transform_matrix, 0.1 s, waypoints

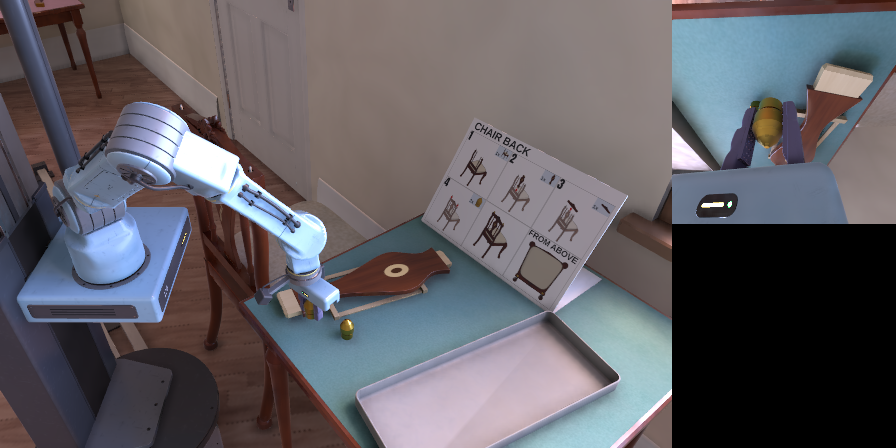R 500 -124 807, 2 2 -100, -73 68 0, 28. Base. Camera 568 -906 1645, -1 78 -62, 100 1 0
matrix: -0.679 -0.734 0.022 0.500 -0.733 0.680 0.022 -0.124 -0.031 -0.001 -1.000 0.807; gripper: 0.028
base: 0.000 0.000 0.000

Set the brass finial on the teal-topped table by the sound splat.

matrix: -0.748 -0.663 0.002 0.498 -0.663 0.748 0.015 -0.131 -0.011 0.010 -1.000 0.792; gripper: 0.001
base: 0.000 0.000 0.001
